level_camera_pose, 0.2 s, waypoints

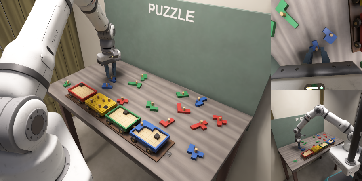R -147 545 913, -1 100 -1, -83 -1 -55, 25. Base. Camera 589, -2 58 81, 100 3 0
R463636478499600499417499445025 B500500500

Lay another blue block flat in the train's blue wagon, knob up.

R463638478
